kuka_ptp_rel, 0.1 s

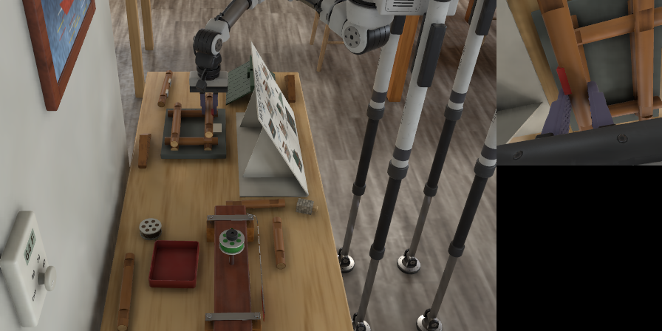R joints 56 100 -101 116 95 -76 -31, 681 9 108, 0 1 -100, 100 -1 0, 22. Torso joints 680. Base. Camera 655 1508 1094, -5 -78 -63, -100 4 3

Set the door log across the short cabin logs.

PTP_REL {A1 0.85, A2 0.00, A3 -0.63, A4 -0.45, A5 -0.13, A6 0.53, A7 -1.35}
GRIP(0.2)
SET_torso({t1 -1.5})
